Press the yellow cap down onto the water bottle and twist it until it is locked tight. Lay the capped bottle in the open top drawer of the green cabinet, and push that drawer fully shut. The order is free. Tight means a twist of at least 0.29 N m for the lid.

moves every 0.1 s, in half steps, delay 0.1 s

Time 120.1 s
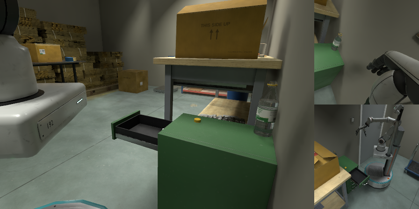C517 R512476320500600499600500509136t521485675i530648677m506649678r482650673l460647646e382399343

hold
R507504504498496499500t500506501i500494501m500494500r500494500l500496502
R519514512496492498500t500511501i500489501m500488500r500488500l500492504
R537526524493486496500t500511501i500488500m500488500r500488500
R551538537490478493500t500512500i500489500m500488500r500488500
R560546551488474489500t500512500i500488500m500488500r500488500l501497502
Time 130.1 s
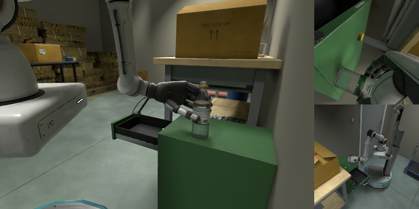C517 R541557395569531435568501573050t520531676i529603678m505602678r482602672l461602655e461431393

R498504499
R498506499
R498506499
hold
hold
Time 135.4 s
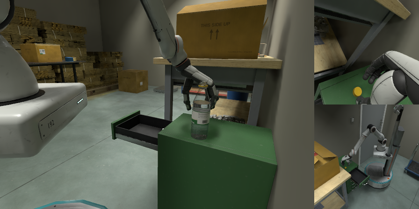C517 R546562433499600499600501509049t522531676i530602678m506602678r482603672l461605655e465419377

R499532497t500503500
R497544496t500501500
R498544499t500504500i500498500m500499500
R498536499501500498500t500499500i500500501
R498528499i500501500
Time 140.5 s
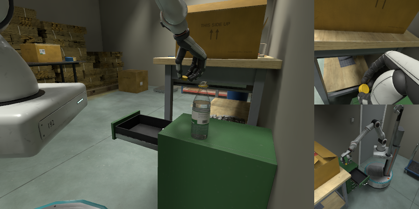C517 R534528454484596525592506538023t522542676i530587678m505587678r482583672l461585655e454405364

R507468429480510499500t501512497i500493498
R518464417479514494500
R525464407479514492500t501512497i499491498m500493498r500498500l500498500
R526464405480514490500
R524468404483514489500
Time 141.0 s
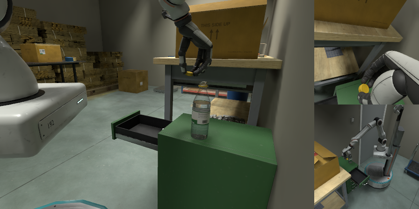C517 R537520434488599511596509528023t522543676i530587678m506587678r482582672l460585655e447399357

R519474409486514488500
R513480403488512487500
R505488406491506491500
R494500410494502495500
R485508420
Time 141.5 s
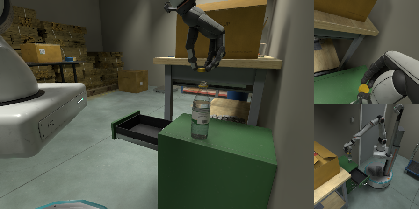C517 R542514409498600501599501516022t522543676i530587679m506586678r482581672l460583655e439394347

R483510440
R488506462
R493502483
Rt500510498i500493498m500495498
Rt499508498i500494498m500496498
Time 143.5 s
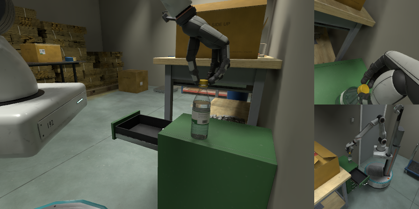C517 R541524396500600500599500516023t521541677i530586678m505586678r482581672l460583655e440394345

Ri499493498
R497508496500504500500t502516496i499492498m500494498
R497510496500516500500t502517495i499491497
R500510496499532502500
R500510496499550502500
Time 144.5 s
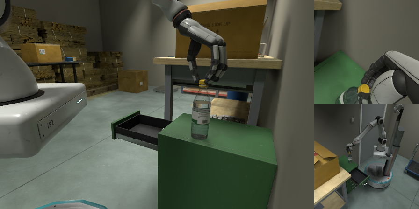C517 R542524396500600500590500457022t522542676i529586678m505586678r482581672l460583655e445397353

R498512495499568502500
R496512494499570502500
R496510494499570502500
R496510494498568504500
R496510494498568504500
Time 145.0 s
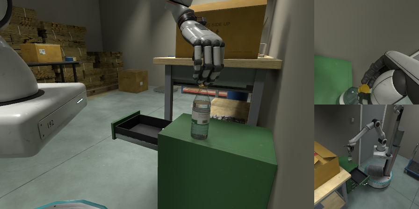C517 R542524395501600500545500411022t522542676i529586678m505586678r482581672l460583655e455405364

R496510495499570502500
R496510495499570502500
R496510494501568503500
R494510495501568503500
R494510495501568503500
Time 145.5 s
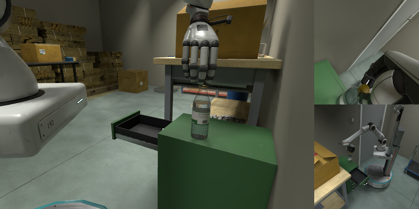C517 R542524394501600499482499402022t522542676i529586678m505586678r482581672l460583655e468416370

R496510495501568503500
R496510495501570503500
R494510495502570501500
R494510495500570500500
R495510497501568503500
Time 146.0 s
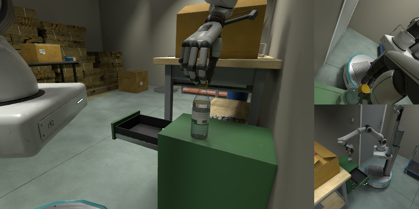C517 R541524393501600499426500432022t521542676i529585678m505586678r482581672l460583655e478426369

R495510497501570503500
R495508497502568501500
R495508497502564501500
R496508495502550501500
R496506495502532501500
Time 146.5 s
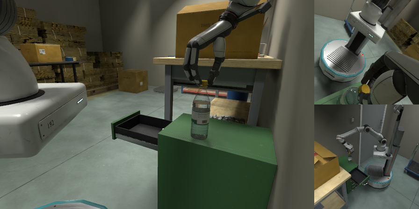C517 R541525393500600498400500494022t521542676i529585678m505586678r482581672l460583655e484427361

R496502498502516501500
R496500498
R496500498
hold
hold
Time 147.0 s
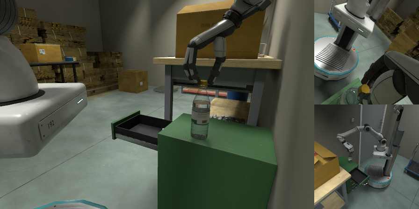C517 R540524393500600498400500505022t521542676i529586678m505586678r482581672l460583655e484426360

Rt501511497i500495498m501496498
Rt500503500i500499500m500499500
Rt500499500i500501500m500501500r500501500l500501500
Rt500499500i500501500m500501500r500502500l500502500
Rt500498500i500502500m500502500r500503500l500503500
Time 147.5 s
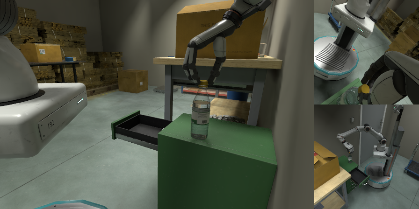C517 R540524393500600499400500505024t521541677i530587678m505587678r482581672l460583655e484426360

Rt500498500i500502500m500503500r500503500l500503500
Rt500494500i500508500m500510500r500509500l500509500
Rt500493500i500509500m500510500r500512500l500512500
Rt500495500m500507500r500513500l500513500
Rt501500500
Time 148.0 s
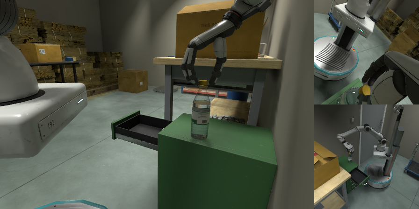C517 R540525393499600499400500505039t521535677i530595678m505596678r482591672l460594655e484426360

Ri500501500
hold
R498494499503498499500
R498484499503494499500
R499476497500486500500
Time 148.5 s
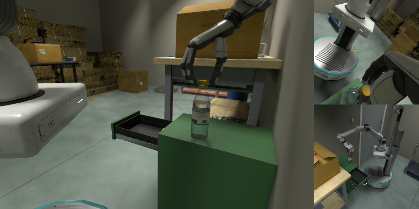C517 R540524393500600499400500504042t522535677i530598678m505599678r482599672l460601655e483426360

R501474498500474500500
R501478498500464500500
R501486498498454499500
R499496497497446501500
R500500500497446501500
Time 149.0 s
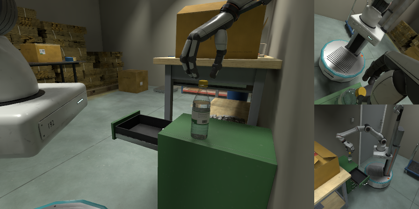C517 R541519393500600500403500477042t522535677i530598678m505599678r482599672l460602655e482426363

R501500498498450499500
R501500498498452499500
R501498498500450500500
R500500500500452500500
R500500500498452499500
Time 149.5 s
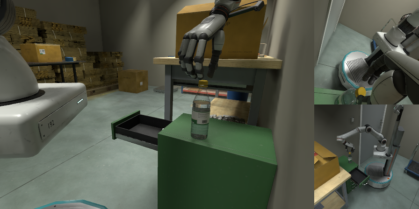C517 R541519393499600500425500434042t522535677i530598678m505599678r482599672l460602655e478424368

R500498500498452499500
R499498497498452499500
R499498497500452500500
R500498500500452500500
R500496500498454499500
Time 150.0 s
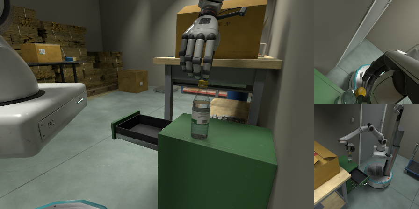C517 R542519393499600500463499407042t522535677i530598678m505599678r482599672l460602655e471418370

R498498499499454497500
R498498499501452498500
R500496500500452500500
R500496500500452500500
R497498501500454500500
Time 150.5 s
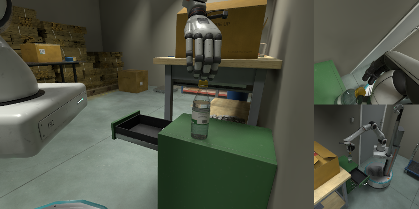C517 R542519394499600499508499400042t522535677i530598678m505599678r482599672l460602655e462411368

R497498501501452498500
R498498499501452498500
R498496499501454498500
R498496499501454498500
R497496501500452500500
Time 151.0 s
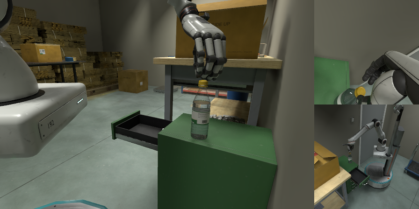C517 R542519395499600499551500414042t522535677i530598678m505599678r482599672l460602655e453403362

R497498501500452500500
R498498499501452498500
R498496499501454498500
R498496499501454498500
R498498499501452498500
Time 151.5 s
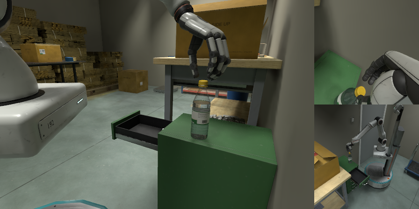C517 R542519395499600499584500445042t522535677i530598678m505599678r482599672l460602655e445398354

R497498496501452498500
R497496496502452501500
R498496499502448501500
R498496499501452498500
R499496497501474498500
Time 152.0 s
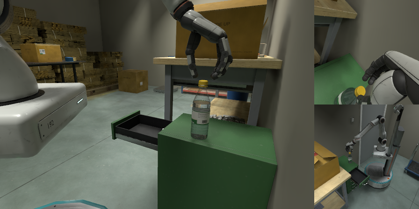C517 R541519396499600499600501490042t522535677i530598678m505599678r482599672l460602655e439394347

R499498497503494499500
hold
hold
hold
hold
R499498497t511505500i501510501m500502501
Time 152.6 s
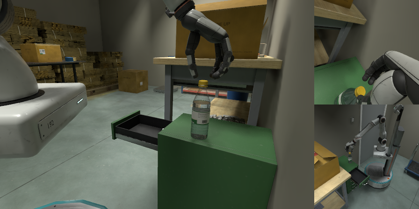C517 R541519396500600499600500502042t522535677i530598678m505599678r482599672l460602655e438394345

Rt546525494i502533500m500522504r500512503l500503500
Rt568553475i505570487m500561502r498533503l496514500
Rt559576452i506581470m501599478r495574489l487546488
Rt517582439i506565462m501584469r494587468l486555478
Rt484561454i503534473m501544474r496560470l489548472
